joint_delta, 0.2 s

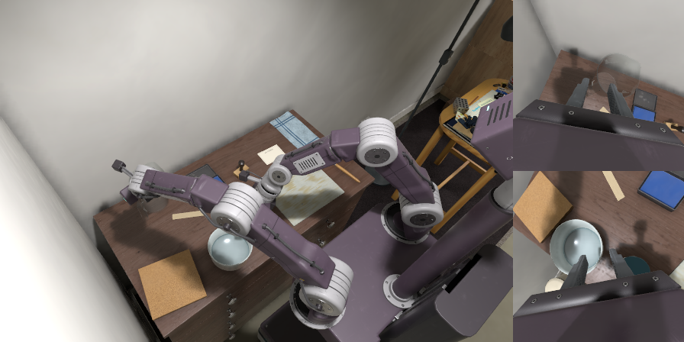R joints -43 36 99 19 26 -18, 391 173 120, 16 34 -93, 73 -68 -12, 46. L joints 26 49 62 24 42 -33, 640 396 190, 55 -3 -83, 10 -99 10, 40. Torso joints 656. Camera -23 527 1098, 44 -41 -79, -62 -78 6

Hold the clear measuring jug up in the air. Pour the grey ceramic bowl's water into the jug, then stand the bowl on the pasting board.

R494502504490486505500 L498500504494490492500
